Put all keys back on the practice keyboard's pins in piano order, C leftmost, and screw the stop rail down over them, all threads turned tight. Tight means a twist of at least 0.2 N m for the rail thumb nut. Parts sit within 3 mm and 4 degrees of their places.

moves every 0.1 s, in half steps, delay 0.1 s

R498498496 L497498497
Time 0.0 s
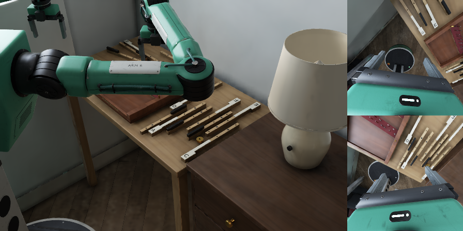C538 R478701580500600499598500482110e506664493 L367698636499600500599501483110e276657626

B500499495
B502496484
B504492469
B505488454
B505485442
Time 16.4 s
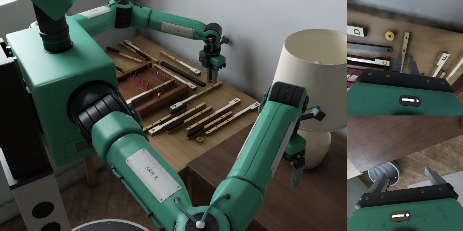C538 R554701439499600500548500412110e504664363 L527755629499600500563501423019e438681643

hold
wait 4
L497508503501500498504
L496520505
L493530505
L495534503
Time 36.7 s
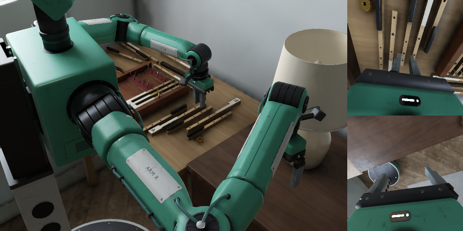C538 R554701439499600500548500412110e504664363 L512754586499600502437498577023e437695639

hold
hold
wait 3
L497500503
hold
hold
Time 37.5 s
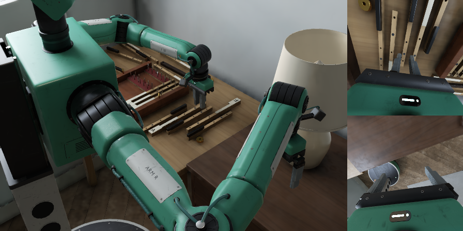C538 R554701439499600500548500412110e504664363 L512755587499600502437498577023e437695639

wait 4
L498508499
L497520497498500499500
L497530497
L497534500
L500530500
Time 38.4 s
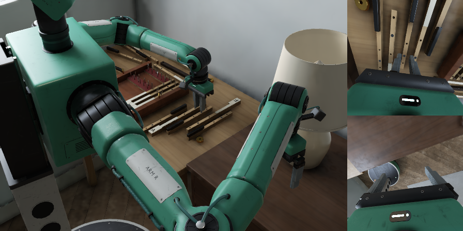C538 R554701439499600500548500412110e504664363 L512759586500600501437499577023e436697638

L497524500
L497516500
L499508502
L499502502
L497500500
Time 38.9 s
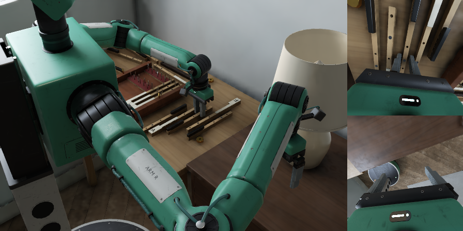C538 R554701439499600500548500412110e504664363 L512765586500600501437499577023e436700637

hold
hold
L497498500500500500478
hold
hold
hold
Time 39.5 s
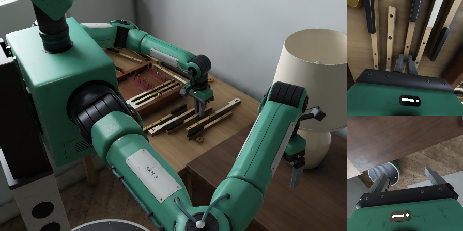C538 R554701439499600500548500412110e504664363 L512765586500600501437499577012e436700637

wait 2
L499488502
L497474503
L491444508e499470514
L480418518
L458414546499500502500
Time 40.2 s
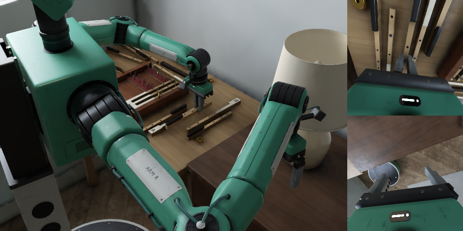C538 R554701439499600500548500412110e504665363 L511755588500600501437499577012e435694641

L432428577
L413456597
L406482606499500502500
L404496608499500504500
L409500602
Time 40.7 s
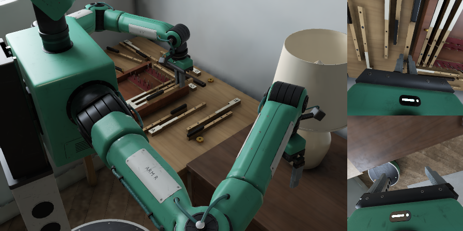C538 R554701439499600500548500412110e504665363 L492744610499600500437499577012e413687651

L425510583e406476514
L443520564e432482507
L468528536
L487528513
L496516502
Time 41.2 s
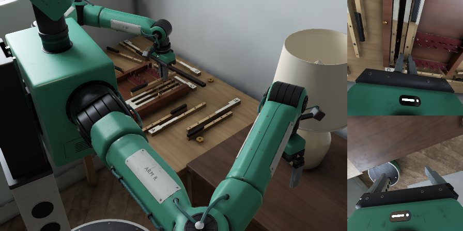C538 R554701439499600500548500412110e504665363 L477749628498600500437499577012e391682655

hold
hold
hold
hold
L500498500499500502500
hold
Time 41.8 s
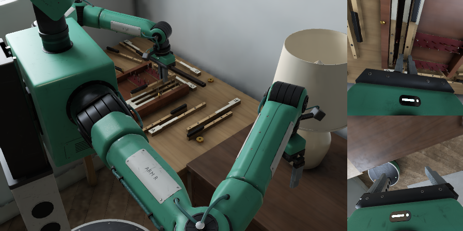C538 R554701439499600500548500412110e504665363 L477751628498600500437498577012e390683655

hold
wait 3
L498500499
L497504497498502499500
L497508497
L498508499
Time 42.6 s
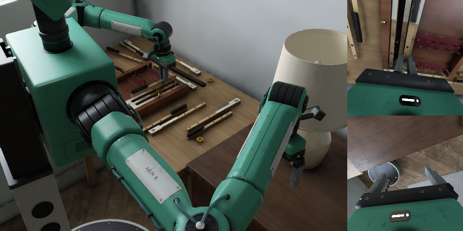C538 R554701439499600500548500412110e504665363 L477751627497600499437499578012e391683655

L498508499
L498510499
L498510499
L497510500
L497510500
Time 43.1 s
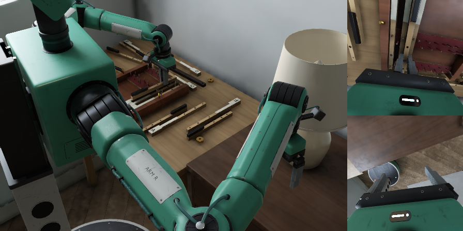C538 R554701439499600500548500412110e504665363 L477754627497600499437499578012e391684655

L498508499
L498508499501500498500
L497508500503500497500
L497506500
hold
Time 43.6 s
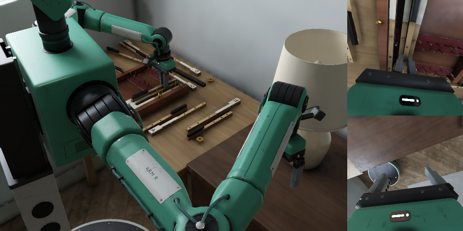C538 R554701439499600500548500412110e504665363 L477757627499600500437499578012e390685654

hold
hold
hold
L498500499500500500511
hold
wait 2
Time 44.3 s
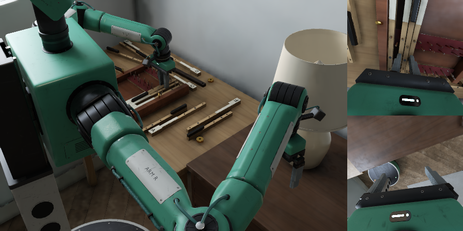C538 R554701439499600500548500412110e504665363 L477757627499600500437499578022e390685654

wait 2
L499490502
L500478500
L504464495
L511458486
L533470465
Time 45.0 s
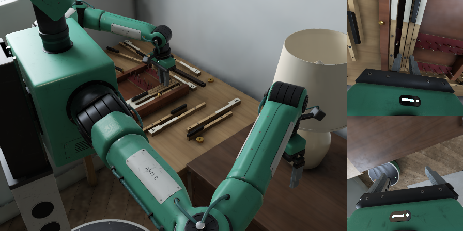C538 R554701439499600500548500412110e504665363 L478752627499600500437499578023e391684655

L558486444
L579496428
L591498417e617520477
L592498412501500498500
L592498412
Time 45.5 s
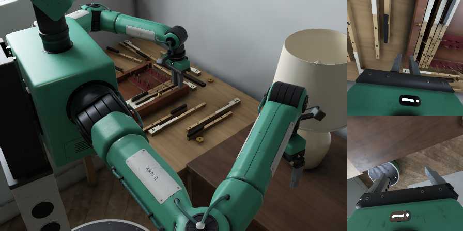C538 R554701439499600499548500412110e504665363 L494749611498600500437499578023e411688651

L592500412
L592498412
L591498414
L584498422
L566508438
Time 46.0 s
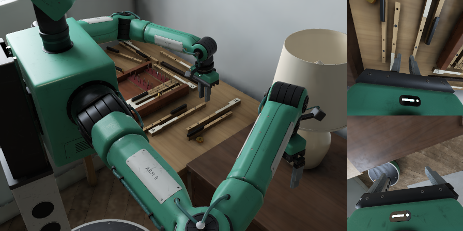C538 R554701439499600499548500412110e504665363 L520749587498600501437498578023e442693637

L545520457500500497500
L523526478
L506522492
L499512502
hold
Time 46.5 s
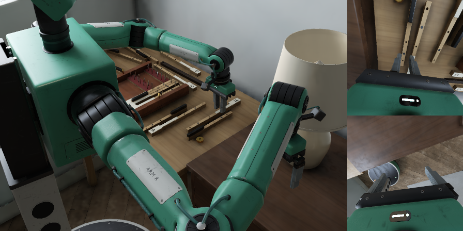C538 R554701439499600500548500412110e504665363 L531755577499600501437499578023e453696627

L497500500
hold
L497498500
hold
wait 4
L497508500
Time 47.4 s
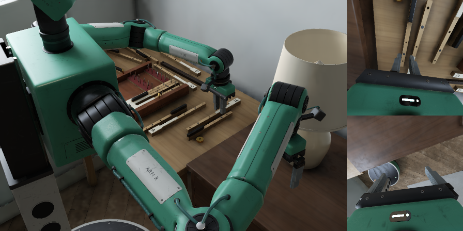C538 R554701439499600500548500412110e504665363 L531755577500600501437499578023e453696627

L500520500
L500530500
L498534499
L498532499
L499524502
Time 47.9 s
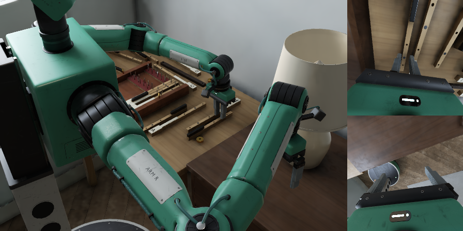C538 R554701439499600500548500412110e504665363 L531763576499600501437499578023e453699625

L497516500
L497508500
hold
L497500500501498498500
hold
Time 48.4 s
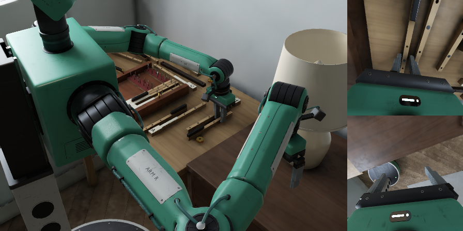C538 R554701439499600500548500412110e504665363 L531765576500600501437499578023e453700625

hold
L499498502498500499478
hold
hold
hold
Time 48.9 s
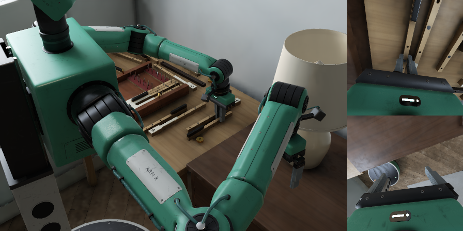C538 R554701439499600500548500412110e504665363 L531766577500600501437500577012e453701625

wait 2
L497488500
L496474502
L492444506
L480416515
L454406540500500503500
L427414564
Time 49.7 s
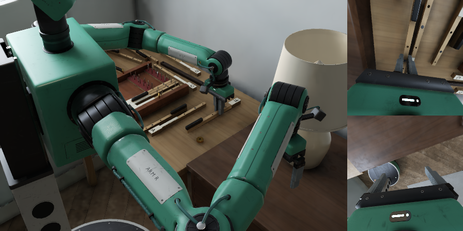C538 R554701439499600500548500412110e504665363 L529752579501600501437500577012e449693631

L406440584
L394470592e392474569
L393488593497500503500e384480560
L392496595e377478552
L392502595e373484541
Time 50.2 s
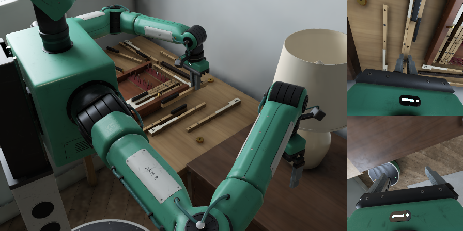C538 R554701439499600500548500412110e504664363 L504741602499600500437500577012e420686649

L397506589500500503500e379484531
L415524573e400490519
L439542553499500502500e432498507
L466542529
L487530513
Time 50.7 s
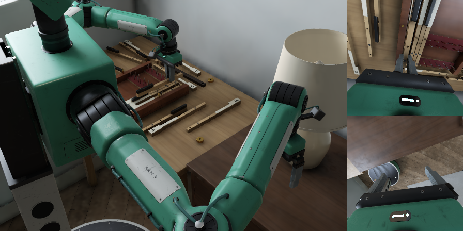C538 R554700439499600500548500412110e504664363 L482747621498600499437499577012e396684654

L496516502
hold
hold
hold
hold
hold
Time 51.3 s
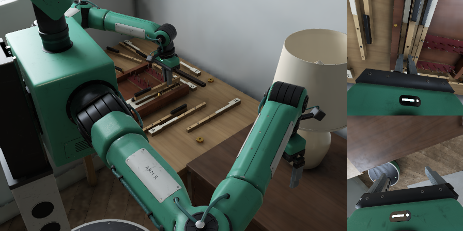C538 R554701439499600500548500412110e504664363 L481751622498600499437499577012e396685654

hold
hold
hold
L500498497
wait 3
L499500502
L500504500
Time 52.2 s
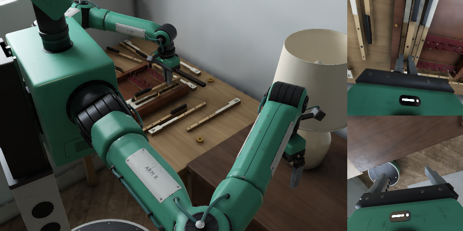C538 R554701439499600500548500412110e504664363 L481751622498600499437499577012e396685654

L500506500499500502500
L498508499
L498510499
L498510499
L498510499
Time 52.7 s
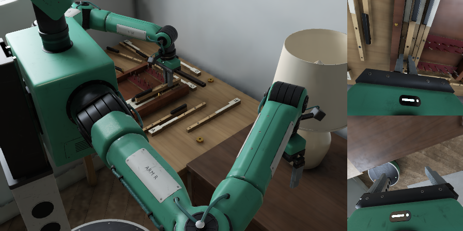C538 R554701439499600500548500412110e504664363 L482753622497600499437499577012e397686654

L498510499
L498510499
L498508499
L498508499501500498500
L498510499
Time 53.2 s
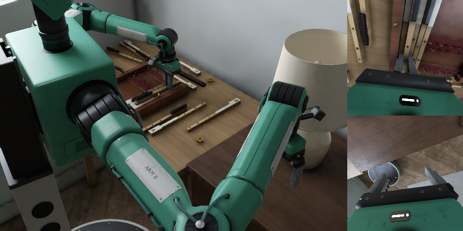C538 R554701439499600500548500412110e504664363 L482756622497600500437499577012e397687654

L498508499501500498500
hold
hold
L498500499500500500511
hold
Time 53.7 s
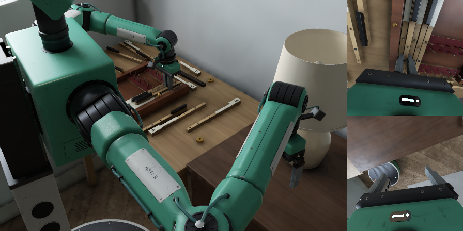C538 R554701439499600500548500412110e504664363 L482757622498600500437498577023e397688654

hold
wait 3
L497488500
L498476499
L505462491
L516458480
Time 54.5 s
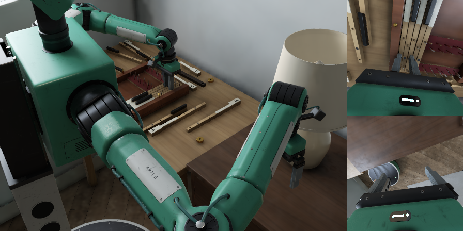C538 R554701439499600500548500412110e504664363 L482754622498600500437498577023e397686654

L539472455501500498500
L562490430
L579498409
L583500405e615518467
L567510421500500497500
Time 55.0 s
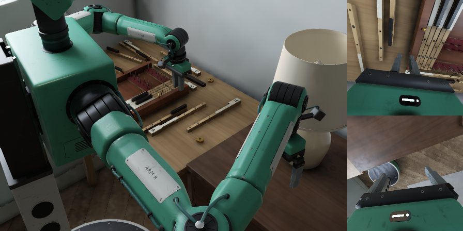C538 R554701439499600499548500412110e504665363 L497749604498600501437498577023e420691648

L548520441
L524526468
L509524489
L500516500
hold
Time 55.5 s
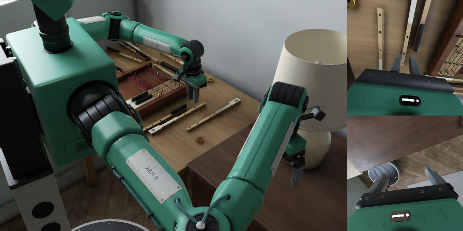C538 R554701439499600500548500412110e504664363 L506755593499600501437499577023e429695643

hold
hold
hold
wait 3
L497508500
L498520499
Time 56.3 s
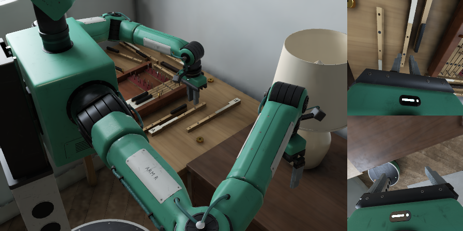C538 R554701439499600500548500412110e504664363 L506756594499600501437499577023e429695643

L498530499
L500534500
L499532502
L497526500
L497516500
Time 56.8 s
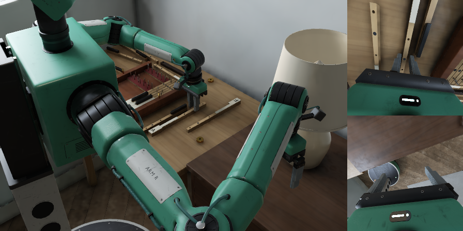C538 R554701439499600500548500412110e504665363 L506764593499600501437499577023e429698642

L497508500
hold
hold
hold
L497500500501500498478
hold
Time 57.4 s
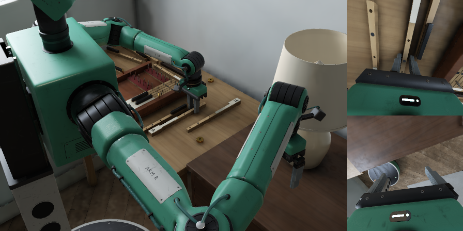C538 R554701439499600500548500412110e504664363 L506766593500600501437499577021e428699642

hold
hold
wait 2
L497488500
L497474500
L499444502
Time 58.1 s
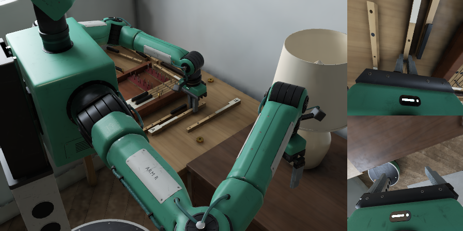C538 R554701439499600500548500412110e504665363 L506765593500600501437499577012e428699642

L496418505
L485414516
L471426533
L445454561
L422480586499500502500
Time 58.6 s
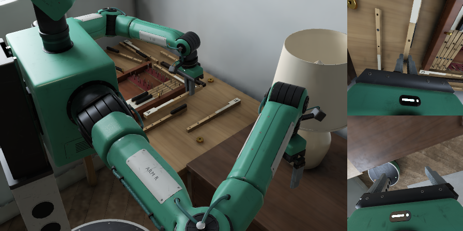C538 R554701439499600500548500412110e504664363 L500745601500600501437499577012e421689648

L408496600
L405500603e379466528
L406500606
L409500602
L425510583
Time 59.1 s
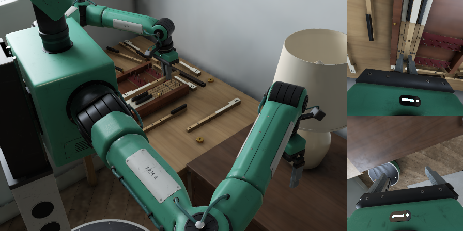C538 R554701439499600500548500412110e504665363 L476745629500600501437499577012e388681655

L444520563
L468526536502500501500
L487526516
L496516502
hold
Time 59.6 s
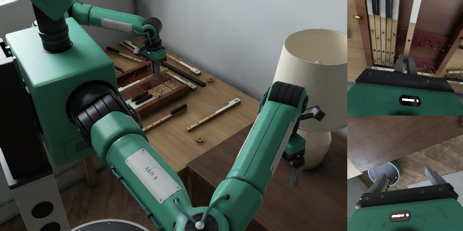C538 R554701439499600500548500412110e504665363 L468751638499600501437499578012e379680655

hold
L498498499
hold
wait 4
L497500500
L499504502
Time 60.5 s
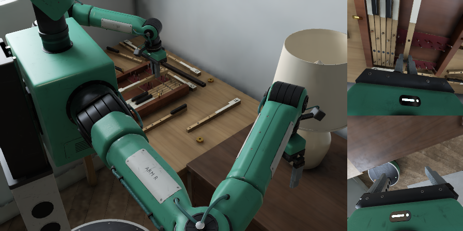C538 R554701439499600500548500412110e504665363 L468751638499600501437499577012e379680655

L500506500
L500508500
L497508500
L497508500
L497508500
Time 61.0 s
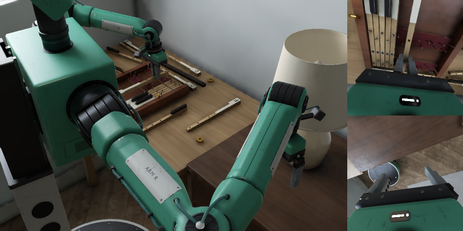C538 R554701439499600500548500412110e504665363 L468754638499600501437499577012e379681655

L498510499
L498510499
L500508500
L498508499
L498508499
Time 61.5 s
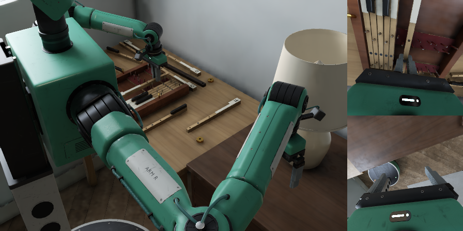C538 R554701439499600500548500412110e504665363 L468756638499600501437499577012e380682655

L498508499
L498508499
L498508499
L498508499
L498506499
